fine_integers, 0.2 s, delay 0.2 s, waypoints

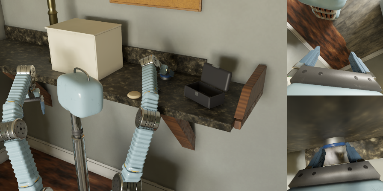R 492 -535 1072, 59 -61 -53, 72 70 0, 66. L 425 202 959, 0 0 -100, 0 100 0, 94. Camera -1186 21 1775, 87 -22 -43, -25 -97 -1
49176,-53457,107212,8460,19905,-4667,6566,42463,20234,95938,0,-31395,-9,9400

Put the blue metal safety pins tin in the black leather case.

49040,-53348,107640,8459,19933,-4664,5000,42452,20276,95934,0,-31406,0,9400
